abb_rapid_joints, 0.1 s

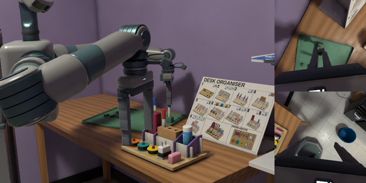R joints 88 93 -67 132 -76 105 -100, 349 -480 972, 0 0 -100, -63 -78 0, 128. L joints 92 43 -99 74 94 -83 7, 713 368 836, 0 0 -100, -39 -92 0, 15. Torso joints 610. Base. Camera 158 -1353 1269, 21 96 -20, 97 -22 -4
T_ROB_R: MoveAbsJ [87.7,92.7,-67.3,132.1,-76.2,104.7,-99.9], vmax, fine, tool0;
T_ROB_R: g_MoveTo 128.0;
T_ROB_L: MoveAbsJ [92.2,43.3,-98.7,73.8,93.7,-83.2,7.2], vmax, fine, tool0;
T_ROB_L: g_MoveTo 15.4;
Set_torso [609.7];
Set_base [0.0,0.0,0.0];

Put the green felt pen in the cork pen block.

T_ROB_L: MoveAbsJ [93.6,43.5,-98.3,74.0,94.2,-84.7,7.1], vmax, fine, tool0;
T_ROB_L: g_MoveTo 7.4;
Set_base [0.0,0.1,0.0];
